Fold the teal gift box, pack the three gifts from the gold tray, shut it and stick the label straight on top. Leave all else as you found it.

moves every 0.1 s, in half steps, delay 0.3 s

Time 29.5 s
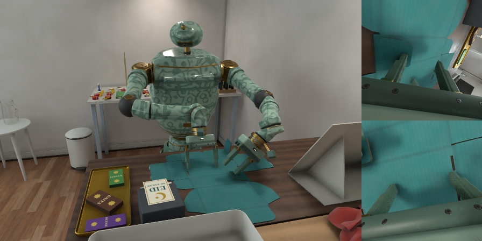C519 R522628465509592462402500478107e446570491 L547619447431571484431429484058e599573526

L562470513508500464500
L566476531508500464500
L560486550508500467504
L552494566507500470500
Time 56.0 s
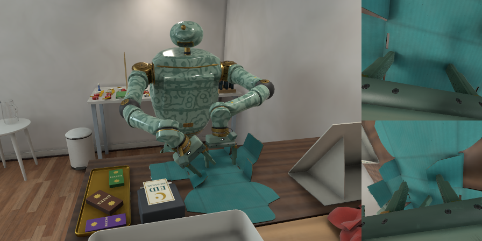C519 R522616443560579513423561483057e444572492 L542628468504598483402500478106e596559520

R427494540494500532500e434468505
R426498551494500529505
R416510545496498528500
R408524534499498528503
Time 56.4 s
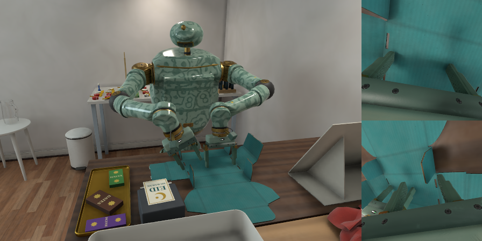C519 R507612447539592508410539481062e433564491 L542628468504598483402500478106e596559520

R408530527498500527500
R413532520496500525500 L500530503
R432542513498500521500
R456550505499500516500
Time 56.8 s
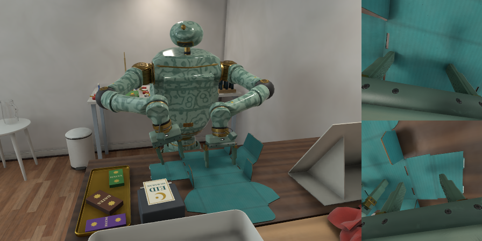C519 R488615455520598503404520479070e418562495 L542628468504598483402500478106e596559520

R476544501500500510500
R488532497
R495518496
hold
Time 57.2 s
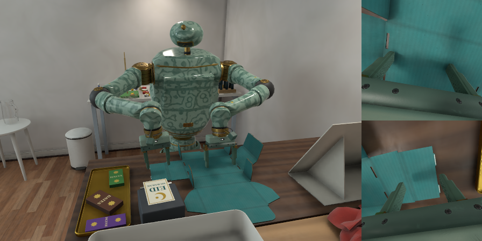C519 R477624457508600502403508479070e414564498 L542628468504598482402500478106e596559520

hold
R502502499
R502504499
R501508502
R501512502
R502512499
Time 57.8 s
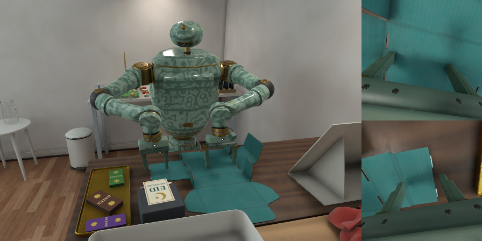C519 R477626457508600502403508479070e414565498 L542628468504598482402500478106e595559520

R500512497
R500512497
R500512497
R500502497
